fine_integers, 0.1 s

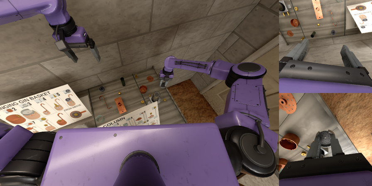R 487 -211 94, -18 3 -98, -14 -99 0, 30. L 437 224 439, 0 0 -100, 0 100 0, 94. Base. Head -2 66. Camera 110 -2 758, 41 -2 -91, -4 -100 0
48693,-21148,9411,-31073,2246,2822,2981,43725,22414,43946,1,-31414,-13,9400,0,0,0,-410,11444

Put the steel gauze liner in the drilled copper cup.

48035,-13690,9689,-31262,347,2850,3246,43704,22410,43906,9,-31410,-3,9400,1,0,1,-411,11443
